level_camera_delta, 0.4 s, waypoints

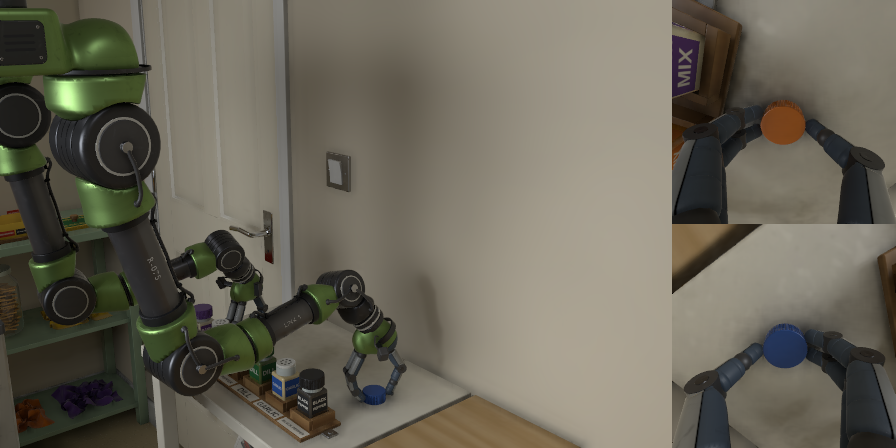R 71 725 1330, 0 100 0, -97 0 -25, 46, tips 0 -32 145, 12 31 147, -12 31 147. L -216 725 1618, 0 100 0, 55 0 83, 46, tips 0 32 145, 12 -31 146, -12 -31 146. Base. Camera 1596, 0 27 96, 100 1 0

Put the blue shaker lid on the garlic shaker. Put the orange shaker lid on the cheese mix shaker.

R500502500501500500478t500515497i500488498m500488498 L500502500500500500480t500496500i500506500m500506500 B500500500
